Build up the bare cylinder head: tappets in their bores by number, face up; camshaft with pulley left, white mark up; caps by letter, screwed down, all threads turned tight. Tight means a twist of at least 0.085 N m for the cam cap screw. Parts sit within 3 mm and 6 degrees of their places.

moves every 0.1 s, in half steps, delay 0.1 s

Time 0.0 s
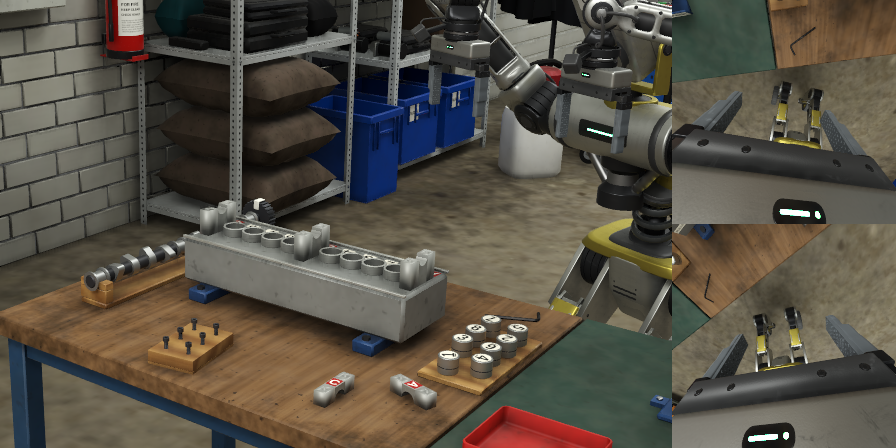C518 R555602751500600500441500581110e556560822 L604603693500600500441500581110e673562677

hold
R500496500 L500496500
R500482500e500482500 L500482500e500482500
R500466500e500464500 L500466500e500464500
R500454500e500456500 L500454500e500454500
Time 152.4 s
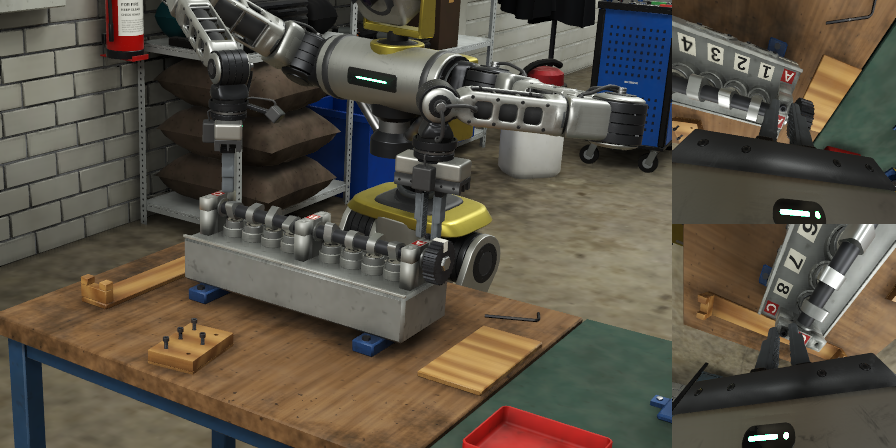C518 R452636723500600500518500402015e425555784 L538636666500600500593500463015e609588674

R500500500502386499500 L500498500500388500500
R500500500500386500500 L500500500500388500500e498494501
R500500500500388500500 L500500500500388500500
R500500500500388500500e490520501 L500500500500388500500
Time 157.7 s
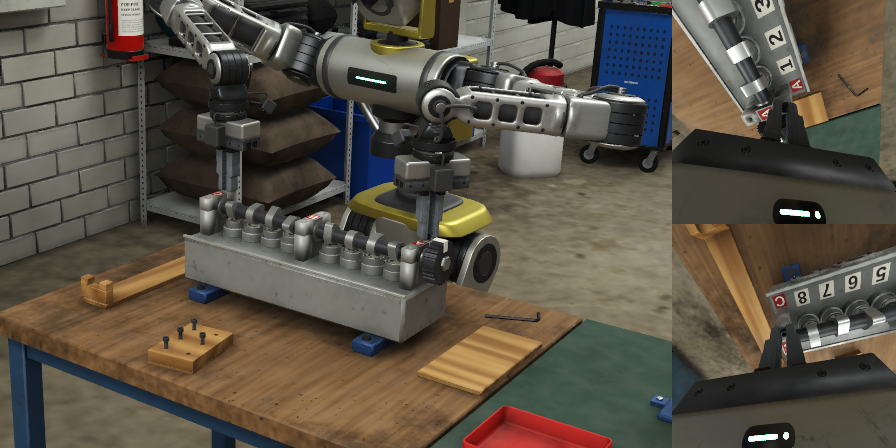C518 R452636724500600500573500432009e421560785 L538636667500600501597500525008e609588674

R499498498500612503500 L502500499499612498500
R499498498500612503500 L500500497499612498500
R499498498500612500500e520472496 L500498497500614500500e501494502
R499498498500612500500 L500498497498614501500
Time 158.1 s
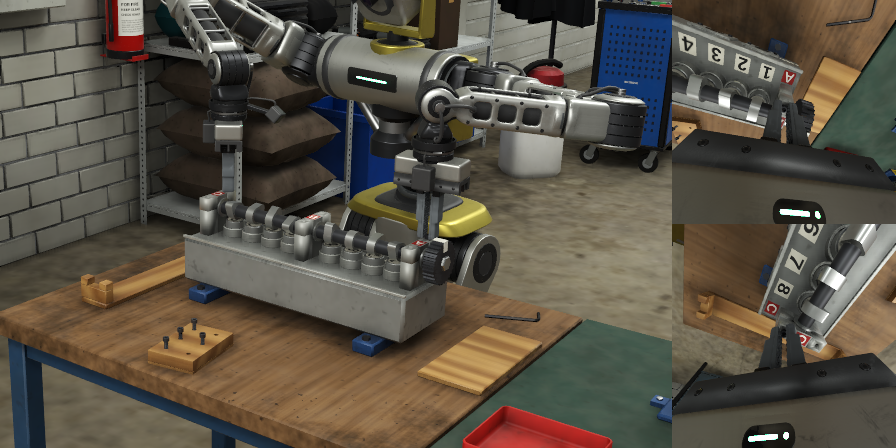C518 R453637723500600500498500400009e425555784 L538636667500600501584500445008e609588674

R499498498501612502500 L500498497498612501500
R499498498501592502510 L500498497500590500510
R499498498500548500507 L499498498500548500507
R500498500500514500500
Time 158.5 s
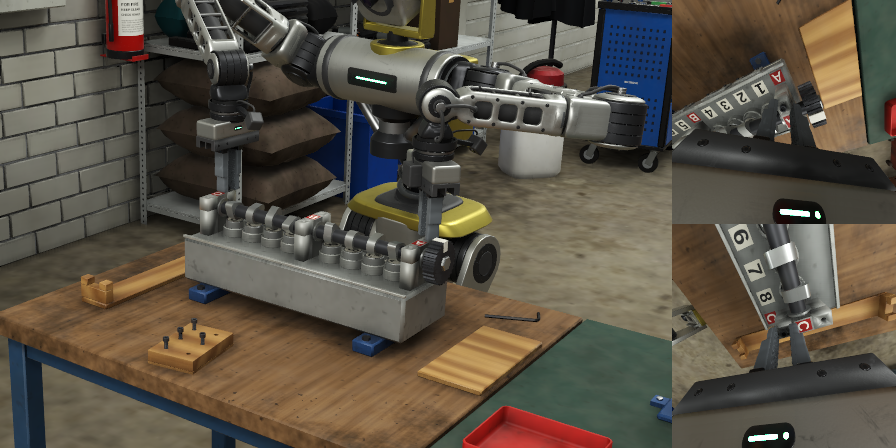C518 R452636723500600500433500426019e429549783 L538636666500600500527500404018e609588674

hold
R501502502500478500500 L501502502500478500500
R500502500500434500500 L500502500500434500500
R500500500500400500500 L500500500500402500500
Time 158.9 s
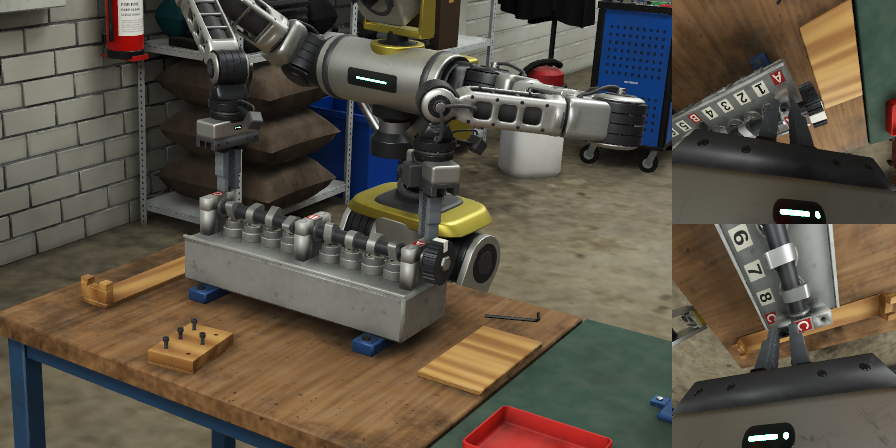C518 R452636723500600500441500419016e429549783 L538636666500600500537500407015e609588674

R500500500500390500500 L500498500500390500500
R500500500500388500500 L500500500500388500500e501496502
R500500500500388500500 L500500500500386500500
R500500500500388500500e487520503 L500500500500386500500
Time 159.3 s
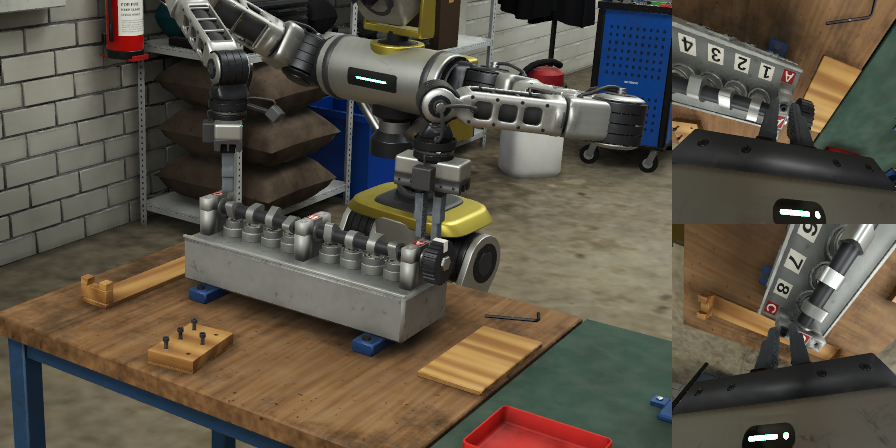C518 R452636723500600500519500402016e424555784 L538636666500600500593500463015e609588674

R498500501500388500500 L500500500500388500500
R500500500500388500500 L500500500500388500500
R500502500500388500500 L500500500500388500500
R500500500500388500500e491518502 L500500500500388500500e500494500
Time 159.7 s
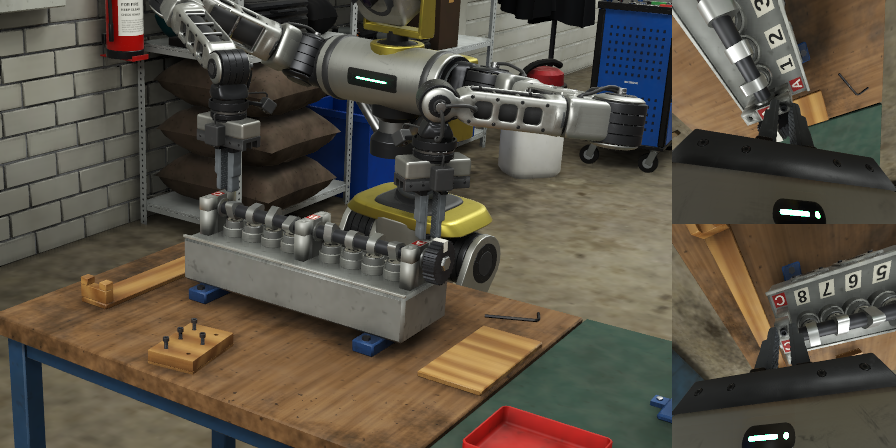C518 R452636723500600500585500448016e421560785 L538636666500600500590500544015e609588674

R500500500500388500500 L500500500500388500500
R500500500502388499500 L500500500500388500500
R500502500502388499500e491516502 L500500500502388499500
R500500500500388500500 L500500500500388500500
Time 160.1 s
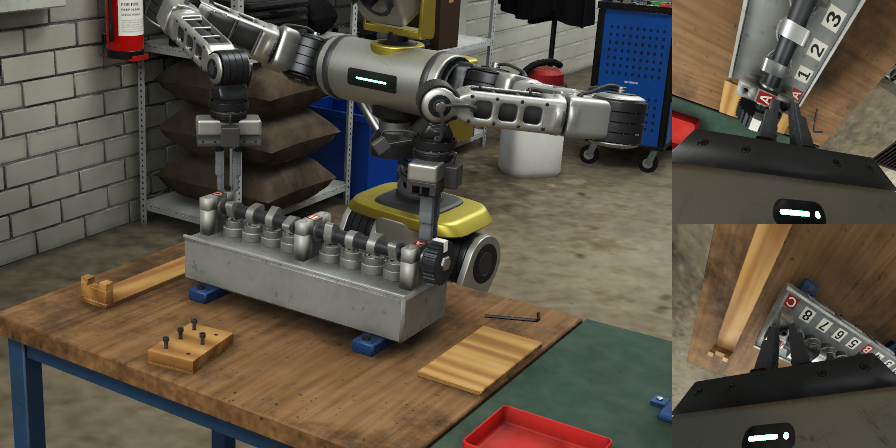C518 R452636723500600500596500528016e419565785 L538636666500600500528500596015e609587674

R502500499499386498500 L500500500500386500500
R500500500500386500500 L500500500501386502500
R500500500500388500500e496514498 L500500500501388502500
R500500500500388500500 L500500500500388500500
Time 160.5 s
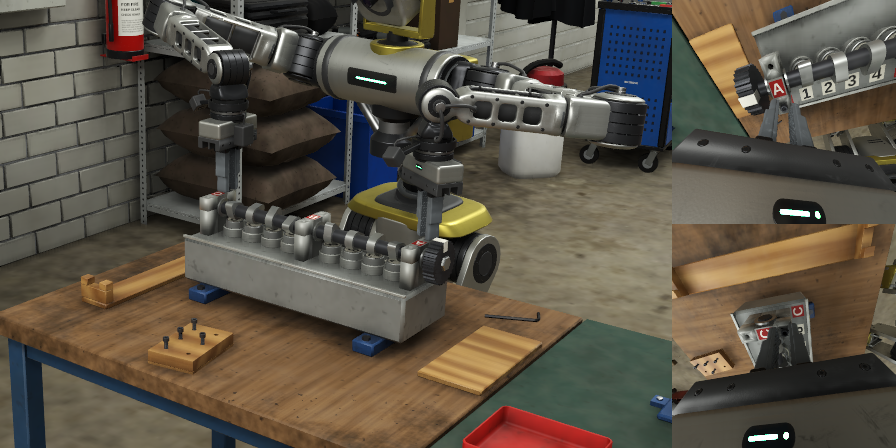C518 R452636723500600500543500590016e418569785 L538636666500600500447500585015e609588674

R500500500500388500500 L500500500500388500500
R500500500500388500500e497512500 L500500500500388500500e500494500
R500500500502388499500 L502500499500388500500
R500500500500388500500 L500500500500388500500
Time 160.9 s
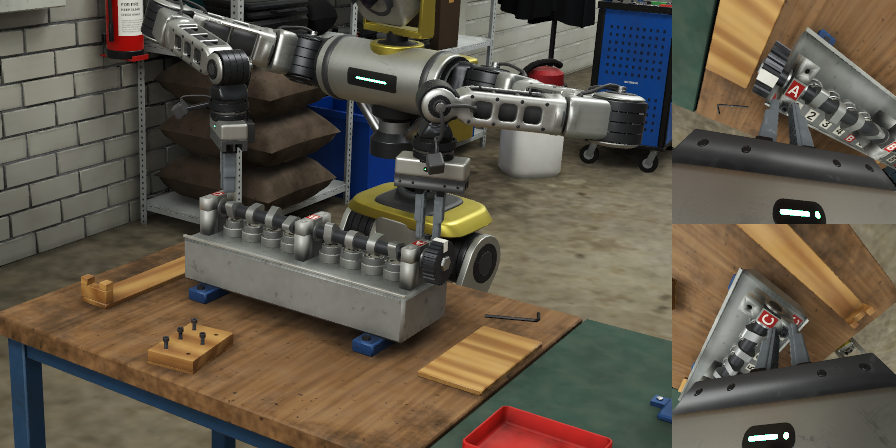C518 R452636723500600500462500593016e417572785 L538636666500600500402500518015e609587674

R500500500500388500500 L500502500500388500500
R500500500500388500500e497508500 L500500500500388500500
R500500500500388500500 L500498500500386500500
R500500500500388500500 L500500500500386500500
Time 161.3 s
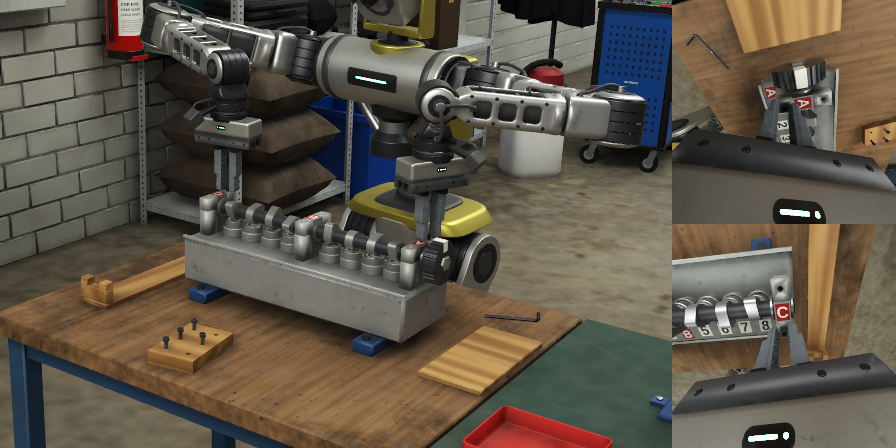C518 R452636723500600500403500525016e416575785 L538636666500600500428500431015e609587674

R500500500500386500500 L500500500500388500500
R500500500500408500500e500508497 L500500500500410500500
R500500500500452500500 L500500500500452500500
hold
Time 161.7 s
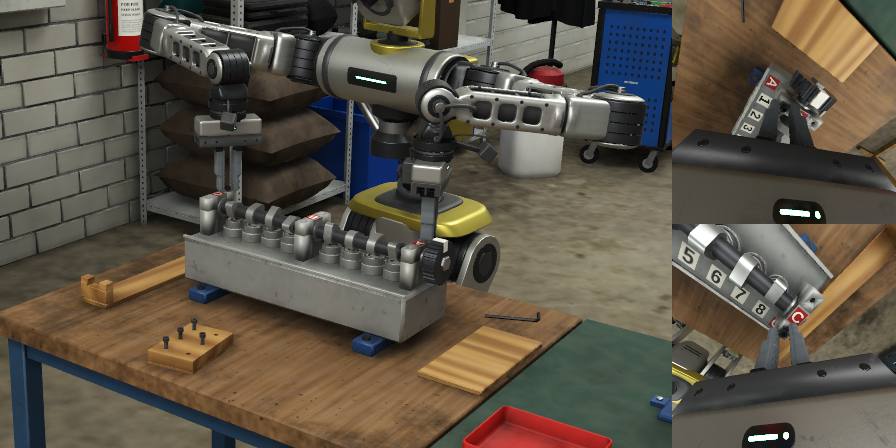C518 R452636723500600500407500463016e415577785 L538636666501600500481500402015e609588674

hold
R500500500500500500485 L500500500500500500485
hold
hold
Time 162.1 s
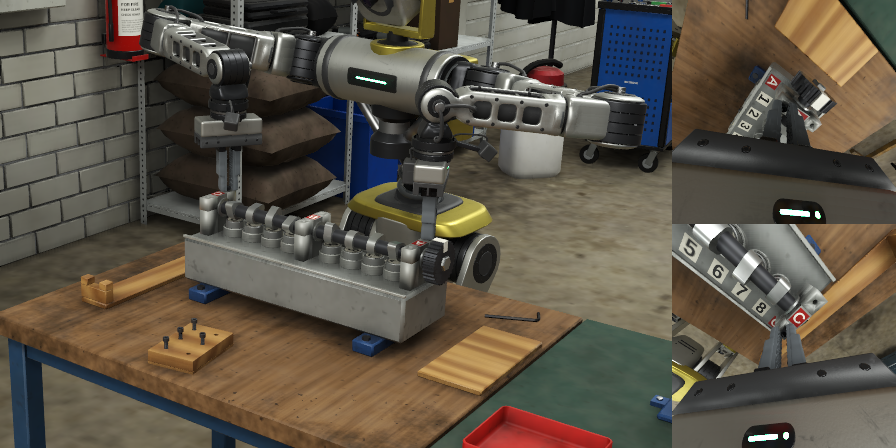C518 R452636723500600500408500462009e415577785 L538636666500600500482500402009e609588674

hold
R500500500500506500500 L500500500498506501500
R500500500500544500500 L500500500498542501500e503494503
R500500500500586500500 L500500500500586500500
R500500500500606500500 L500500500500608500500
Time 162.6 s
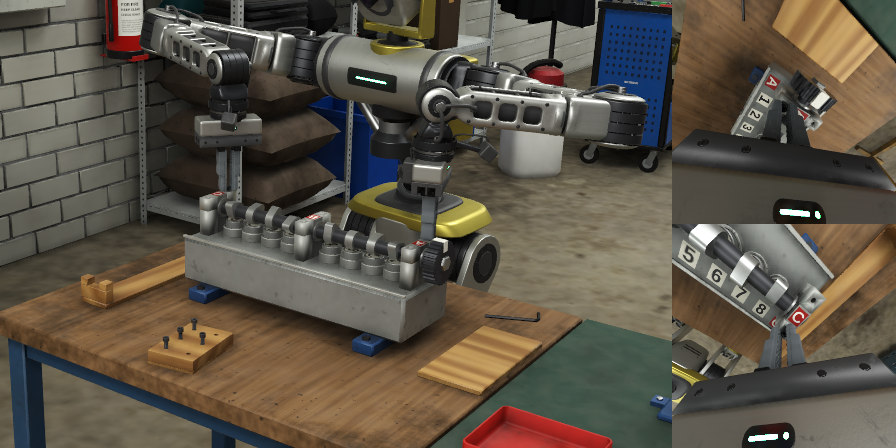C518 R452636723500600500401500483009e416576785 L538636666500600500462500408009e609587674

R500500500500610500500e506484498 L500500500500612500500
R500500500500612500500 L500500500500612500500
R500500500500612500500 L500500500500612500500
R500500500500612500500 L500500500500612500500e501496502
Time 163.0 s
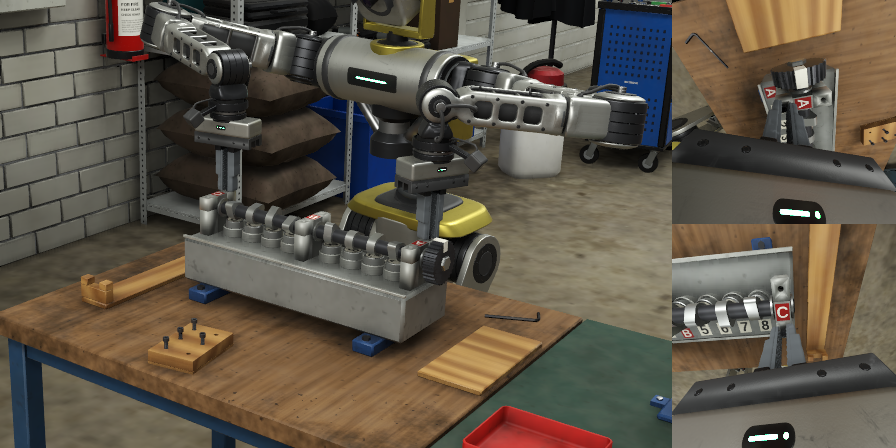C518 R452636723500600500415500552009e416574785 L538636666500600500410500456009e609587674

R500500500500612500500 L500500500500612500500
R502500499500614500500e507480496 L500500500500612500500
R502500499500614500500 L500500500500612500500
R502500499500612500500 L501500502500612500500
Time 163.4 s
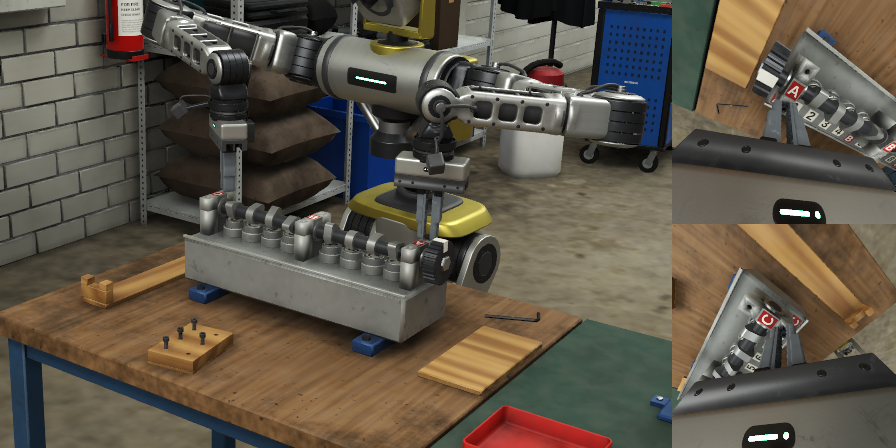C518 R452636723500600500492500600009e417570785 L538636666500600500412500547009e609587674

R502500499500612500500 L501500502500614500500
R502500499500612500500e507482499 L503500500500614500500
R502500499500612500500 L503500500500612500500
R500500497500612500500 L502500499499612498500e500496500
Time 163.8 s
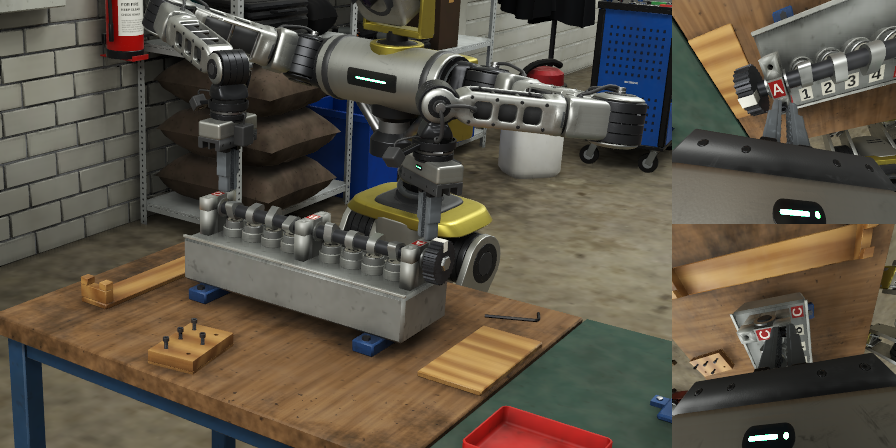C518 R452636724500600500561500579009e418568785 L538636666500600500466500594009e609588674

R500500497500612500500 L502500499499612498500
R500500497500612500500 L502500499500612500500
R500500497498614501500e510476499 L502498499500612500500
R500500497498614501500 L502498499500612500500
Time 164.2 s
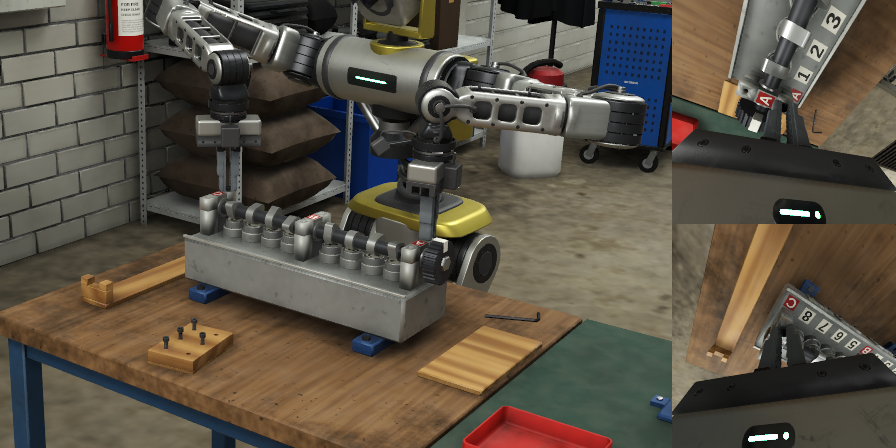C518 R452636724500600500600500509009e419565785 L538636667500600500547500588009e609588674

R500500497500612500500 L502498499500612500500
R499500498500612500500 L502498499497612500500
R499500498498612501500e516474497 L502498499498612501500e501494502
R499498498500612503500 L502498499500612500500
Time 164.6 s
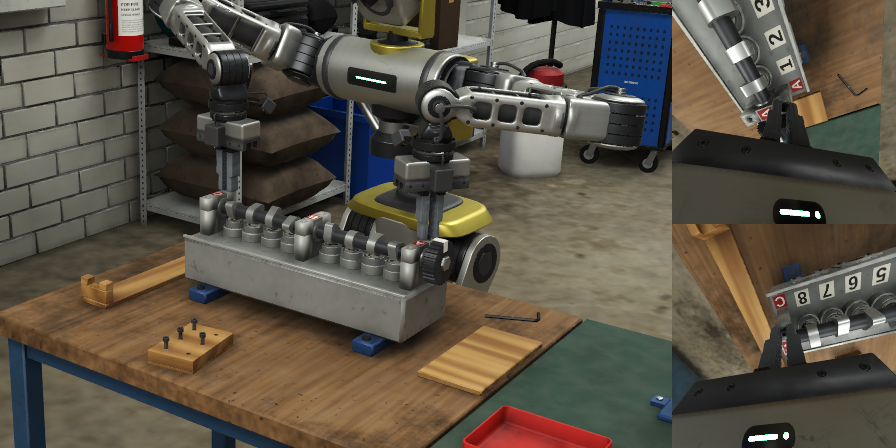C518 R453636724500600500573500432009e421560785 L538636667500600500597500525009e609588674

R499498498501612502500 L502498499500612500500
R499498498500612500500 L502498499500612500500
R499498498500614500500e520470496 L502498499500614500500
R499498498501614502500 L502498499500614500500
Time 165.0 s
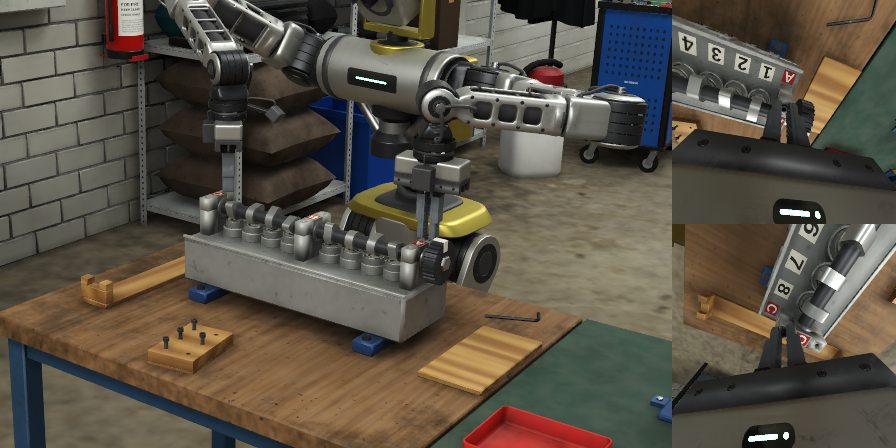C518 R453637723501600500488500401009e426553784 L538637667500600501577500437009e609588674

R499498498501608502510 L502498499498606501510
R497498500498570501506 L502498499498570501506
R498500501500526500500 L500498500500528500500
hold
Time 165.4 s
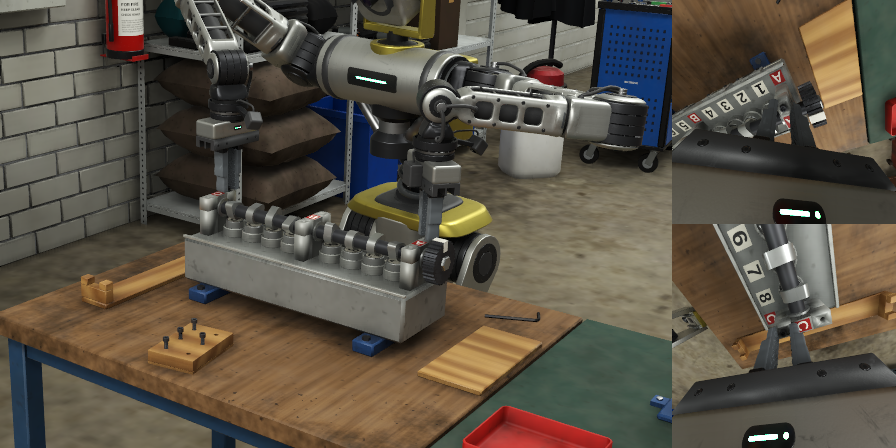C518 R452636723500600500433500426015e429549784 L538636666500600500527500404014e610588674

R500500500500494500500 L497502500500494500500
R502500499500458500500 L500502500500458500500
R501500502500416500500 L500500500500416500500
R500500500500392500500 L500500500500392500500e498496501
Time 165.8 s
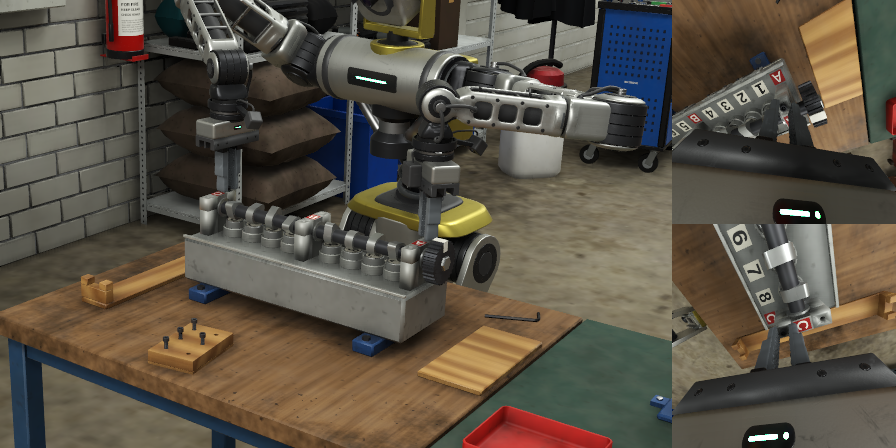C518 R452636723500600500441500419015e428550784 L538636666500600500537500407015e609588674

R500500500500388500500 L500500500500388500500
R500500500500388500500 L500500500500388500500
R500500500500388500500 L500500500500388500500
R500500500500388500500e488518502 L500500500500386500500
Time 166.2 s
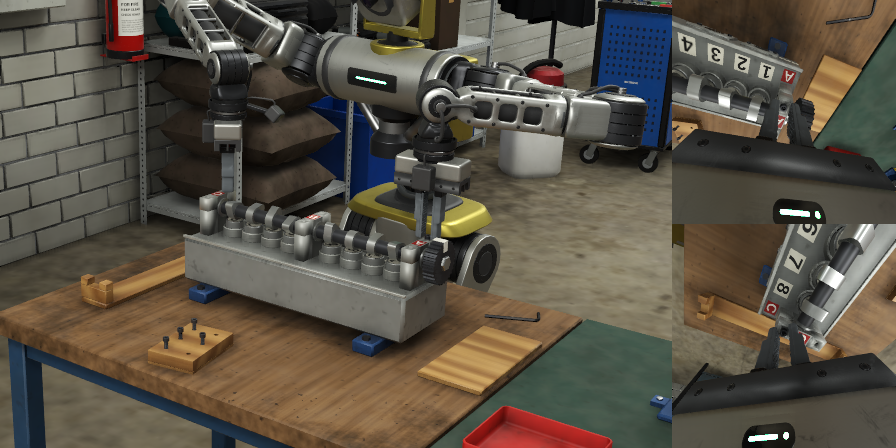C518 R452636723500600500518500402015e424556784 L538636666500600500593500462015e609588674

R500500500500388500500 L500500500500386500500
R500500500500388500500 L500500500500388500500
R500502500500388500500 L500500500500388500500e498494501
R500500500500386500500 L500500500500388500500
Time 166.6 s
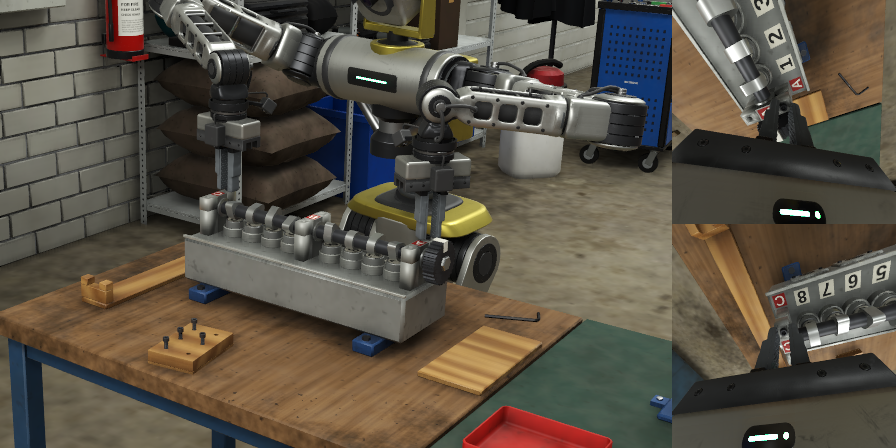C518 R452636723500600500585500447015e421561785 L538636666500600500590500544015e609588674

R500500500500386500500e493516501 L500498500500388500500
R500500500500388500500 L500500500500388500500
R500500500500388500500 L500500500500388500500
R500500500502388499500 L500500500501388502500
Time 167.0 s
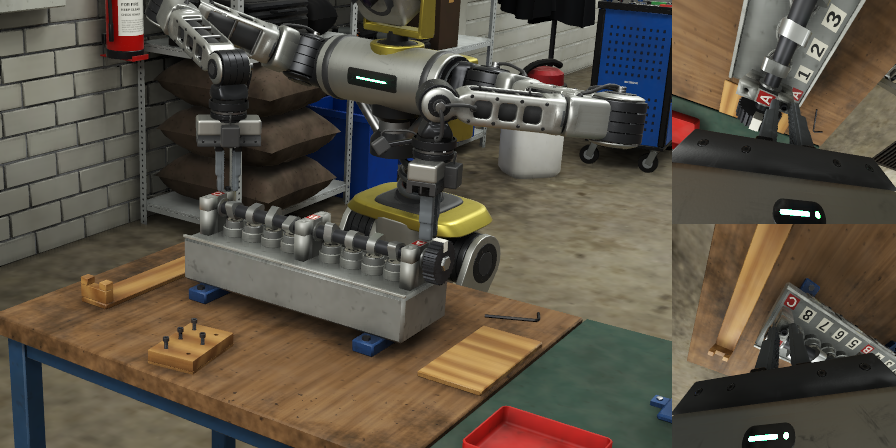C518 R452636723499600500592501538015e419566785 L538636666500600500518500598015e609587674

R500500500502388499500e494514500 L500500500501388502500
R502500499499388498500 L500500500500386500500
R500500500499388498500 L500500500500388500500
R498500501500388500500 L500500500500388500500
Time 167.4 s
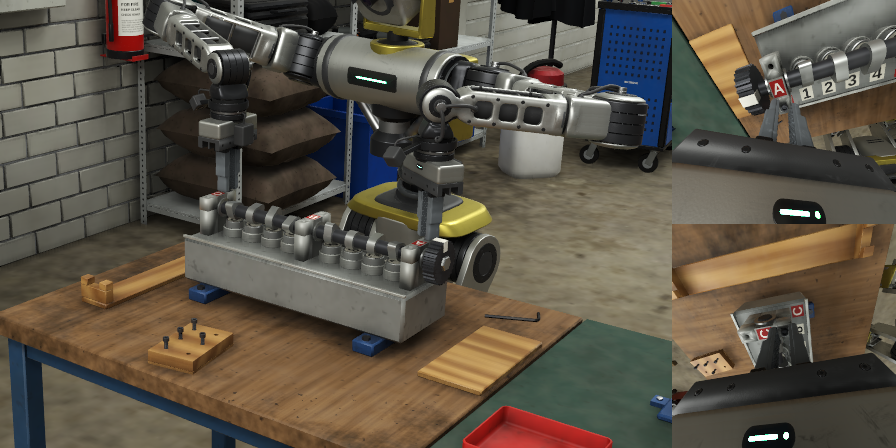C518 R452636723500600500544500590015e418569785 L538636666500600500447500585015e609588674

R500500500500388500500e499510498 L500500500500388500500e501494502
R500500500500388500500 L500500500500388500500
R500500500500388500500 L500500500500388500500
R500500500500388500500 L500500500501386502500
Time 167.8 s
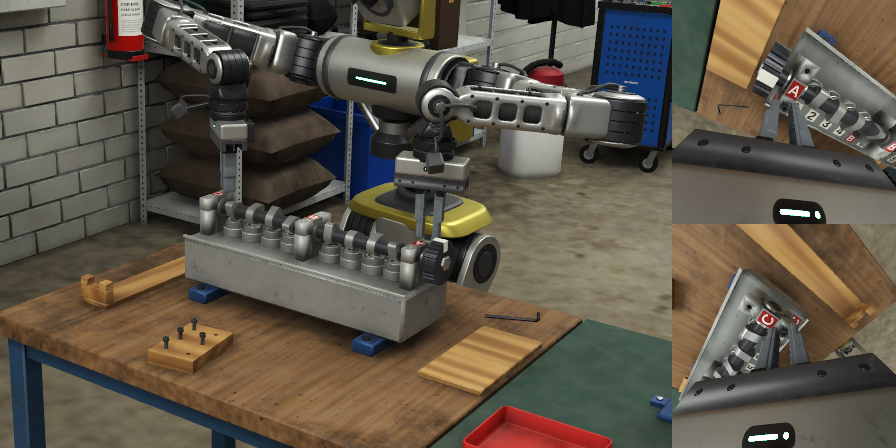C518 R452636723500600500453500588015e416573785 L538636666500600500400500508015e609587674

R500500500500386500500e497508500 L500500500500386500500
R502500499500386500500 L500500500500388500500
R500502500500388500500 L500500500500388500500
R500502500500388500500 L500500500500388500500
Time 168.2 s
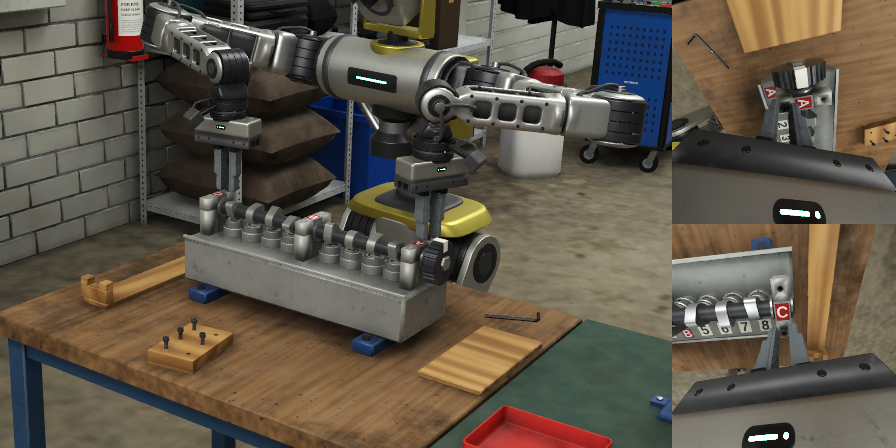C518 R452636723500600500406500534015e416575785 L538636666500600500421500439015e609587674

R500500500500392500500e500506497 L500500500500392500500
R500498500500430500500 L500500500500430500500
R500500500500472500500 L500500500500472500500
R500500500
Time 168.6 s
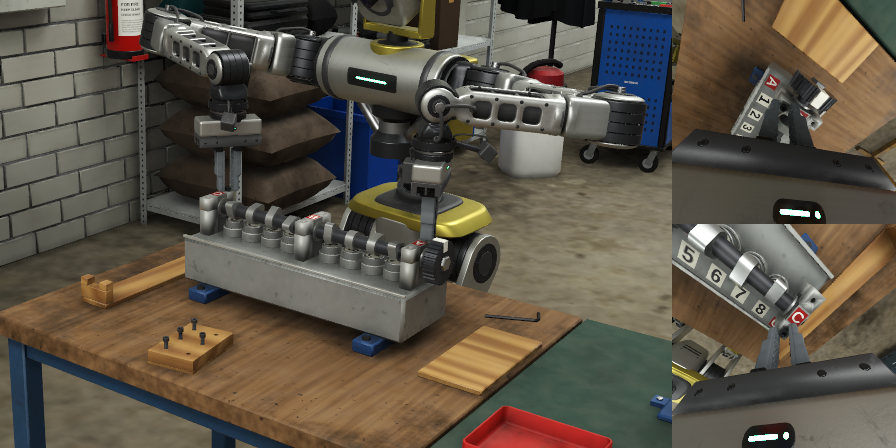C518 R452636723500600500407500464015e416577785 L538636666500600500480500402015e609587674

L500500500
R500500500500502500485 L500500500500502500485
hold
hold
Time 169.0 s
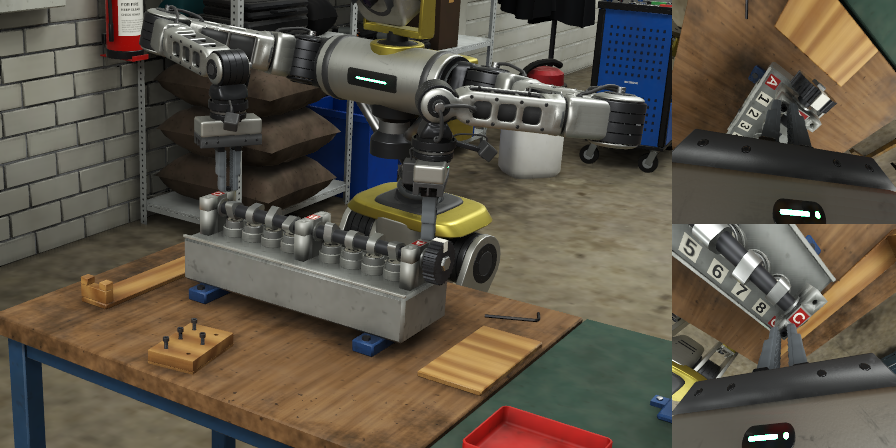C518 R452636723500600500407500462009e415577785 L538636666500600500482500402008e609587674

hold
R500500500500506500500 L500500500500506500500
R500500500500542500500 L500500500500542500500e501494502
R500500500501584502500 L500500500500582500500
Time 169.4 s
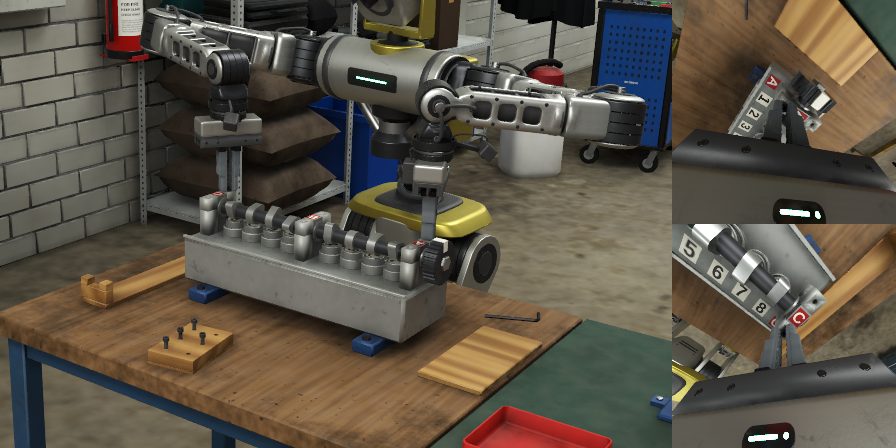C518 R452636723500600500407500464009e415577785 L538636666500600500480500402008e609587674

R500500500501604502500 L500500500500604500500
R500500500500610500500 L500500500500610500500
R500500500500610500500e503486503 L500500500500612500500
R500500500500610500500 L500500500500610500500
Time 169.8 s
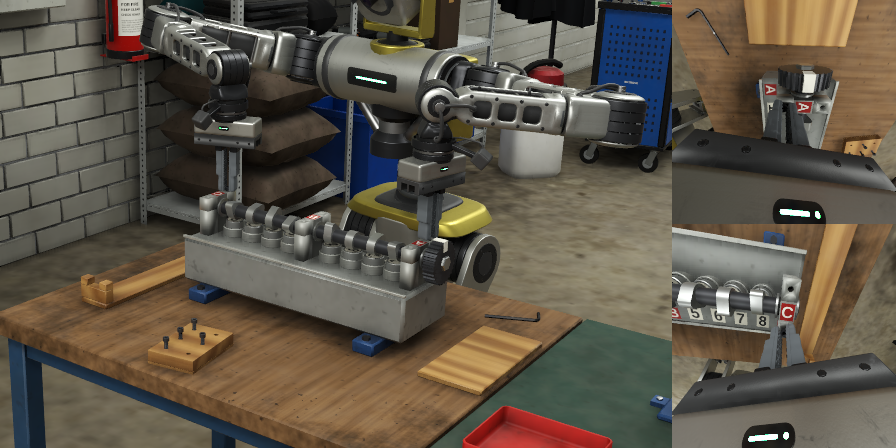C518 R452636723500600500406500533009e416575785 L538636666500600500422500438008e609587674

R500500500500612500500 L500500500500610500500e501496502
R500500500500612500500 L500500500500610500500
R500500500500610500500 L500500500500610500500
R502500499501610502500e506484498 L500500500500610500500
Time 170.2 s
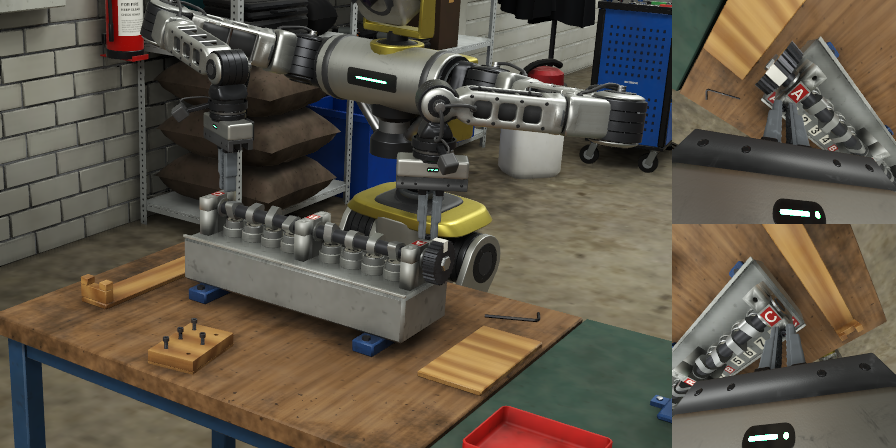C518 R452636723501600500460500592009e416573785 L538636666500600500401500515008e609587674

R502500499501612502500 L501500502500612500500
R502500499500612500500 L503500500502612499500
R502500499498610501500e506482500 L503500500502610499500
R500500497498610501500 L502500499499610498500
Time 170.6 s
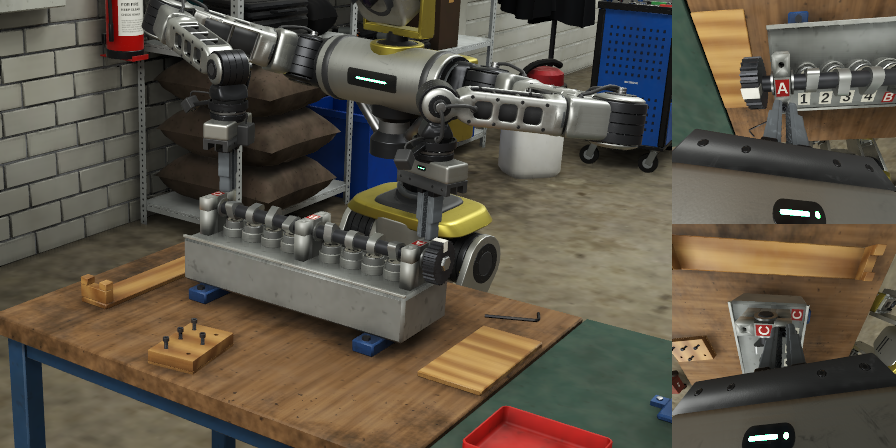C518 R452636724500600500550500587009e418568785 L538636666500600500453500588008e609588674

R500498497498612501500 L502500499499610498500e500496500
R500498497500612500500 L502500499499610498500
R500498497498610501500e508478501 L502498499500610500500
R500498497498610501500 L502498499500612500500
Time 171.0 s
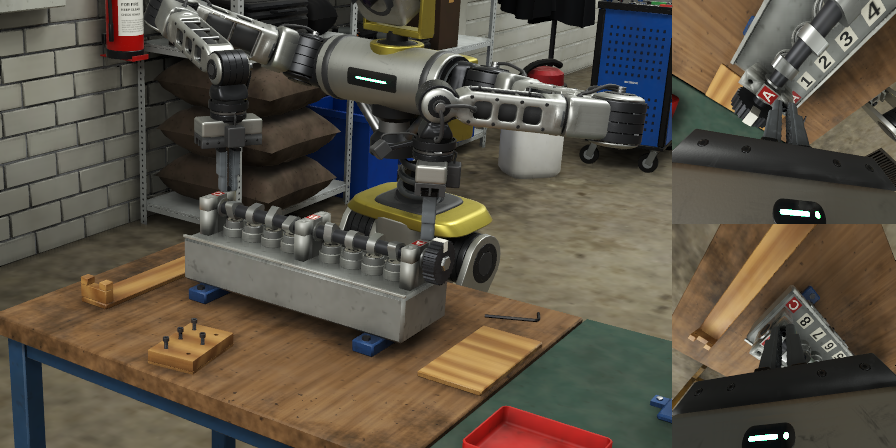C518 R452637724500600500595500532009e419566785 L538636666500600500522500598008e609588674

R500498497498610501500 L502498499499612498500
R499498498498612501500e512478498 L502498499499612498500
R499498498498612501500 L502498499500612500500
R499498498500610500500 L500500500500612500500e501494502
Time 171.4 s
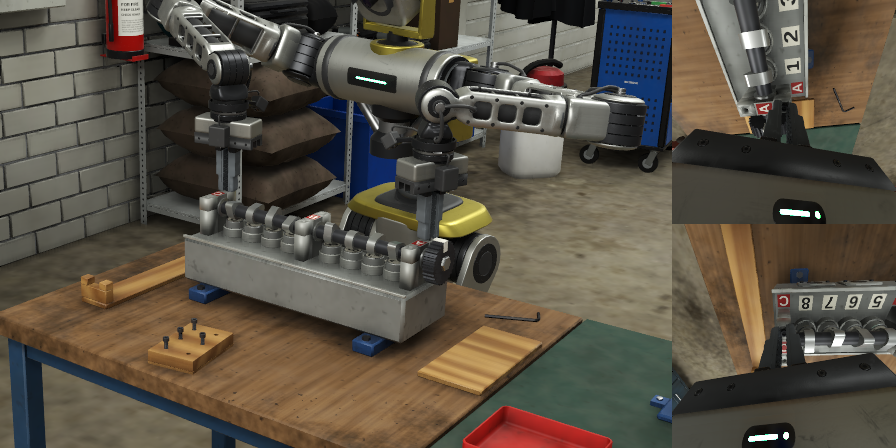C518 R452637724500600500583500444009e421561785 L538636666500600500591500541009e609588674

R499498498500610500500 L501500502500612500500
R499498498500608503500 L501500502500608500500
R499498498500584503500 L501500502500584500500
R499498498500556500500e512482498 L503500500500558500500
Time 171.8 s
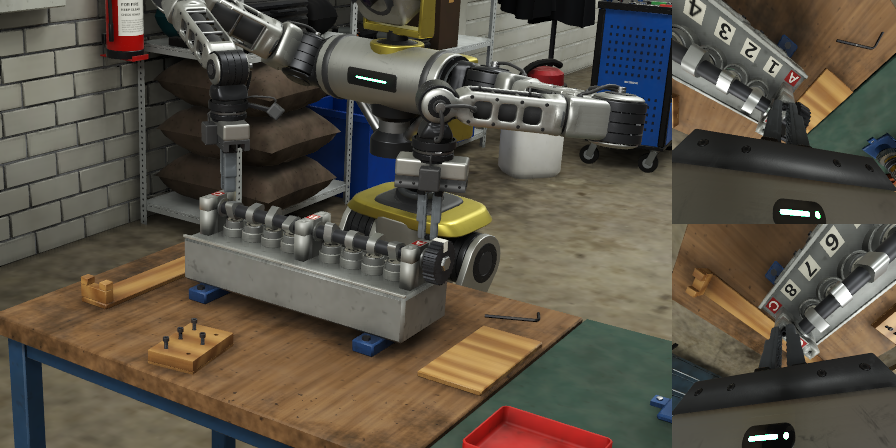C518 R453637724500600500526500403009e423557785 L538636666500600500596500472008e609588674

R499498498500542500500 L503500500500542500500
R499498498500538500500 L502500499500538500500
R499498498501536502500 L502500499499538498500
R499498498501534502500 L502500499500536500500
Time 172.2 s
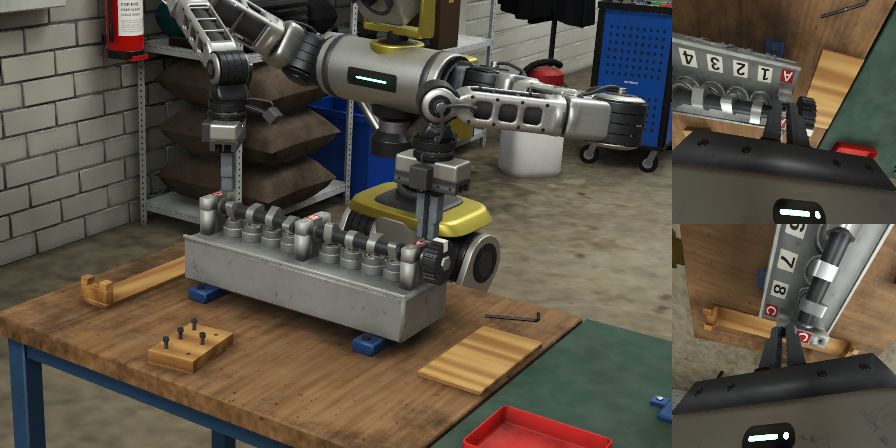C518 R453637723501600500490500401009e425554784 L538636666500600500580500440009e609588674

R499498498498524501500 L502500499502524499500
hold
hold
R499498498500518500500 L502500499500512500500
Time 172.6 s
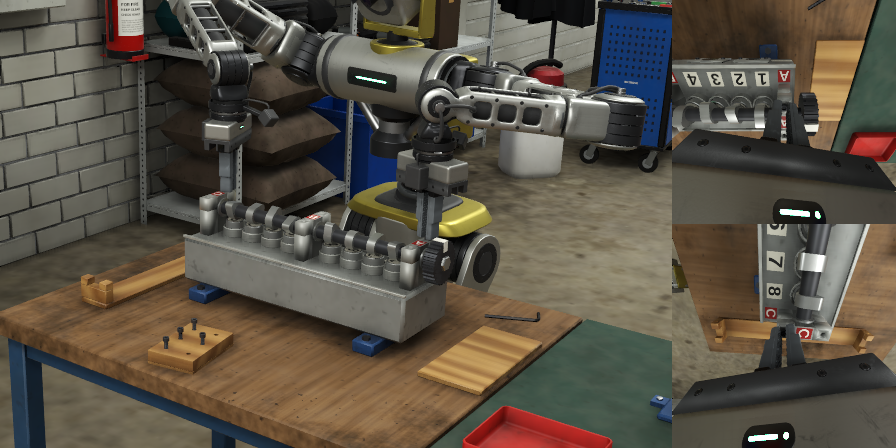C518 R453637723500600500473500404009e426553784 L538636666500600500568500426008e609588674

R499498498500536500500 L502500499500526500500
R499498498500540500500 L502500499500534500500
R499498498501538502500 L502500499500536500500
R499498498501538502500 L502500499500536500500
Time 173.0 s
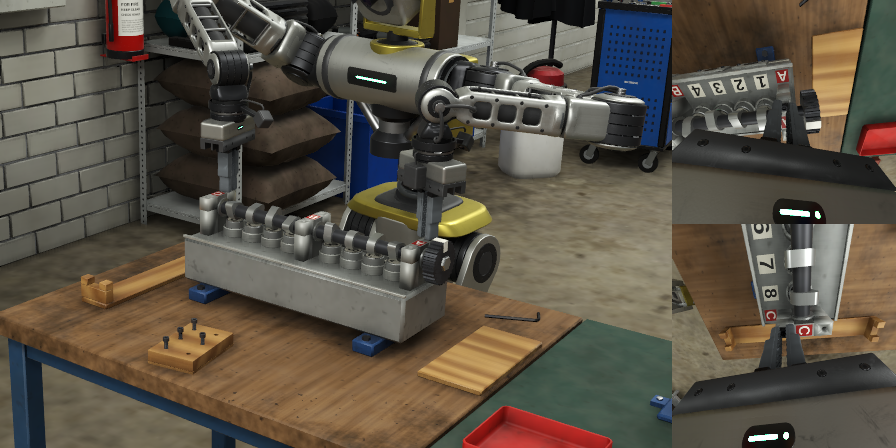C518 R453637723500600500451500413009e427552784 L538636666500600500552500415008e609588674

R499498498500538500500 L502500499498536501500
R499498498500538500500 L502500499498538501500
R499498498498534501500 L502500499500536500500
R499498498498522501500 L502500499499522498500
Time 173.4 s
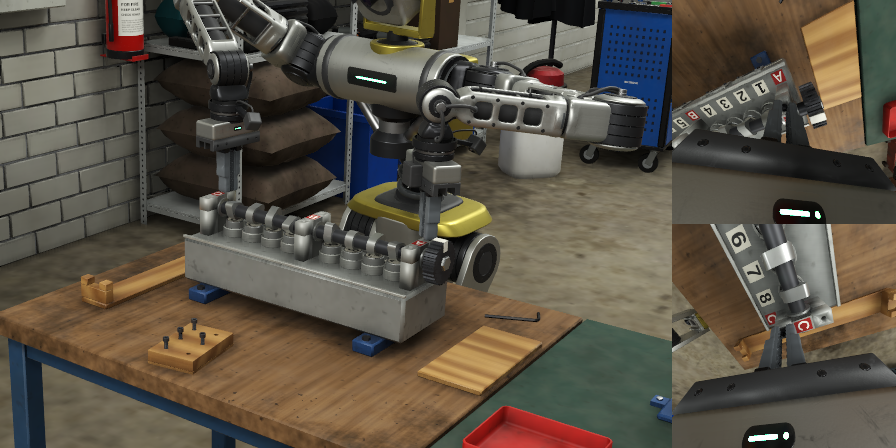C518 R453637723500600500428501430009e428550783 L538636666500600500527500404008e609588674

L500500500499508498500
hold
hold
R499498498500510500500
